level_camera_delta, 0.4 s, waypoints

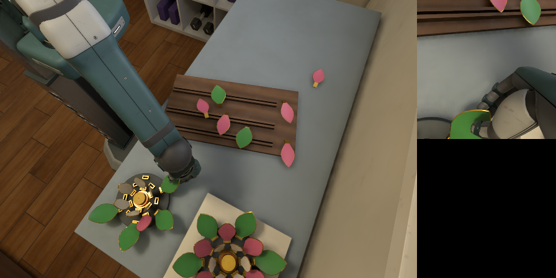R -125 632 135, -55 80 -24, 73 60 32, 15, tips 15 32 124, 21 61 125, 4 61 125. Base. Camera 710, -4 92 39, 100 4 0

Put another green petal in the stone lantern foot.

R528475527500495500514t500493500i500507500m500507500
